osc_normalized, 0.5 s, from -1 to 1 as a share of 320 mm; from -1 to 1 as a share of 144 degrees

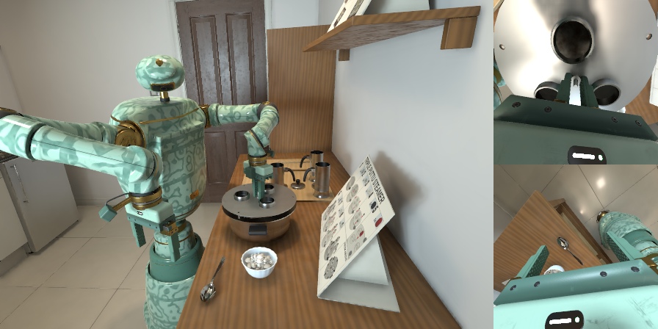R 364 -421 1002, 1 0 -100, -99 10 -1, 110. L 445 2 960, -1 -1 -100, 90 -44 -1, 18. Base. Camera 807 -801 1388, -42 84 -33, 90 43 -6

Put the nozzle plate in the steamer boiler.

[0.000, 0.000, 0.000, 0.000, 0.000, 0.000, -1.00, -0.003, 0.001, -0.027, 0.001, -0.001, 0.000, 1.00, 0.000, 0.000, 0.000]
